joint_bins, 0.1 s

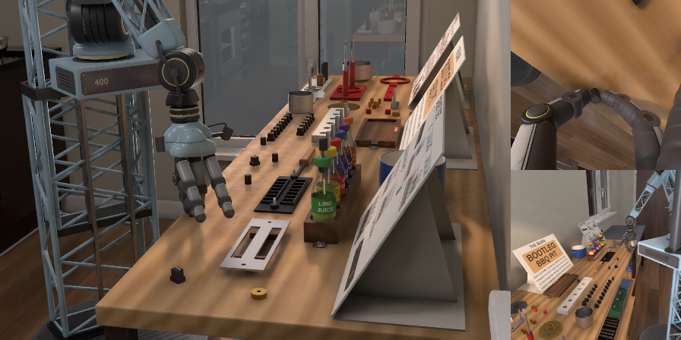R joints 36 47 36 120 -62 29 54, 631 -59 25, 7 -1 -100, 99 -12 7, 11, tips 0 -19 175, 30 120 161, 0 15 178, -30 124 158. Torso joints 602. Base. Camera 1930 -724 546, -81 51 -30, 54 84 -3

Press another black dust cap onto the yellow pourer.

130 126 132 127 132 132 125 0 128 130 127 128 125 130 128 125 127 128 126 129 128 128 128 128
